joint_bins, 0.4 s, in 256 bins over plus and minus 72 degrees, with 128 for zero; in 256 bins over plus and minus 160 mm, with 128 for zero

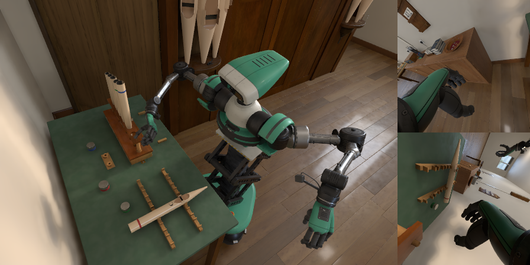R joints 119 98 -116 128 -54 21 56, 505 -255 225, 93 9 -36, -12 99 -5, 49, tips 15 15 124, 21 78 125, 4 78 125, -13 79 121, -27 81 110. L joints 85 133 -60 125 93 -66 28, 302 537 283, 0 -1 -100, -87 -50 0, 62, tips 15 -9 125, 21 -85 126, 4 -86 125, -12 -86 122, -26 -84 111. Torso joints 217. Base. Camera 850 509 1093, -50 -51 -70, -75 66 6

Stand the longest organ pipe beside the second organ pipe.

133 78 124 110 94 134 211 129 128 128 128 128 128 128 128 128 128 128 128 128 128 128 128 128 128 128 128 128 128 128 164 128 128 128 128 128 128 128 128 128 128 128 128 128 128 128 128 128 128 128
